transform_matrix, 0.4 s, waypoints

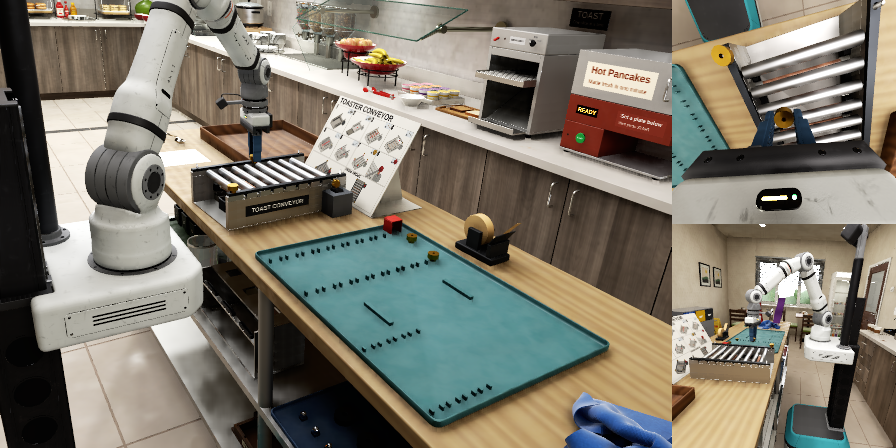R 466 340 176, 1 0 -100, 10 99 0, 27. Base. Camera -152 -1054 635, 50 77 -39, 85 -52 6
matrix: -0.995 0.103 0.008 0.466 0.103 0.995 -0.002 0.340 -0.008 -0.001 -1.000 0.176; gripper: 0.027
base: 0.000 0.000 0.000

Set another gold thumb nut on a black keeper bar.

matrix: -0.910 -0.415 0.001 0.401 -0.415 0.910 0.004 0.428 -0.003 0.003 -1.000 0.178; gripper: 0.000
